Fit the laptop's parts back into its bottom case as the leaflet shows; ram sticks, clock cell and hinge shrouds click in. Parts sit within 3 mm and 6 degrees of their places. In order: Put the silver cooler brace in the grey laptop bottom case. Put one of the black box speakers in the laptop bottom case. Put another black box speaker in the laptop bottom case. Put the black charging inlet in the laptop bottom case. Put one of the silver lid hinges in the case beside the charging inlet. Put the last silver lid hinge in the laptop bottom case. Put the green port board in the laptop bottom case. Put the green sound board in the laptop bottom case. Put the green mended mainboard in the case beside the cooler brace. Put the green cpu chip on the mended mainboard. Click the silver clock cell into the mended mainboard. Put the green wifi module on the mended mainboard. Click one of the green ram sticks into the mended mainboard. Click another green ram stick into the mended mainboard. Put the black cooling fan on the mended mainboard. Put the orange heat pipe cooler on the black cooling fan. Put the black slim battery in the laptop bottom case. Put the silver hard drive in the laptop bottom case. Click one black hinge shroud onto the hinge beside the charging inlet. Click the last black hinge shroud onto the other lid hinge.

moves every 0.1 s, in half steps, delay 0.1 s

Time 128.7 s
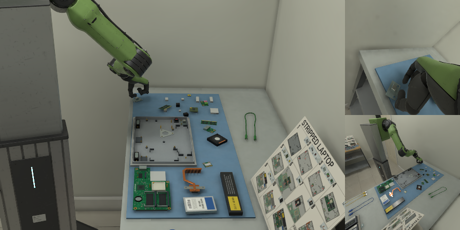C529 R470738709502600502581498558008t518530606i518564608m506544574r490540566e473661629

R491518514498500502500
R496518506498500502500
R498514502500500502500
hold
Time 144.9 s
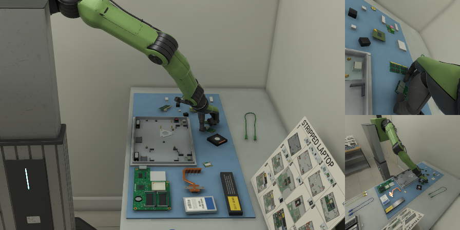C529 R547743651513599489561501579019t517523606i517571607m506544574r490540566e497637604

Rt500504500i500496500
Rt500505500
Ri500495500
Ri500495500
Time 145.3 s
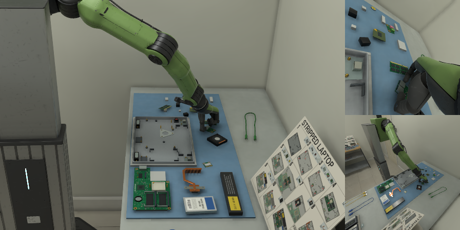C529 R547743651513599489561501579014t517527606i517567607m506544574r490540566e497637604

Rt500498500i500499500
Rt500500499i500498499m500500499r500500499
Rt500502498i500498498m500500497r500500497
R500494500t500504499i500496499
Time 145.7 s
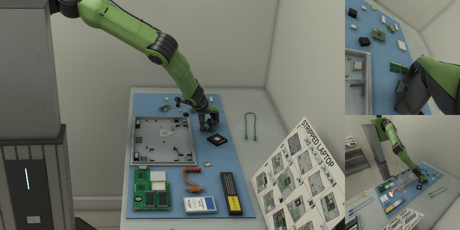C529 R547743651513599489561501579014t517526606i517566607m506544573r490540565e497637604

R500486500498500502500m500500497r500500497
R500476502496500502500i501495499m500500497r500500497
R500472502494502500500m500500497
R498470502490504494500m500500497r500500497
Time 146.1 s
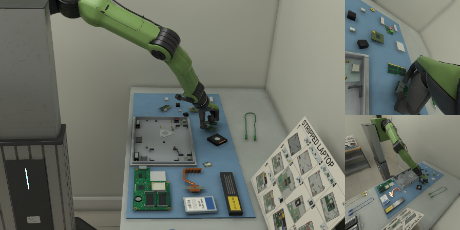C529 R547738651512598486561503579013t517527607i518566608m506544569r490541561e500630606

R496472500487504487500
R496482500m500500497r500501498
hold
hold
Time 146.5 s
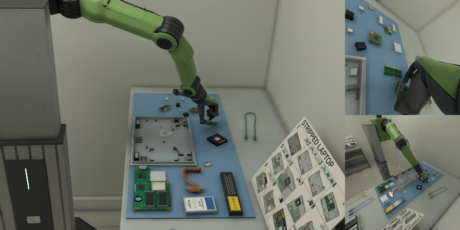C529 R547735651518596480563505578013t517527607i518566608m506544566r490541558e502625609

R500498500500500500500r500501499
hold
hold
R487498517500490504500
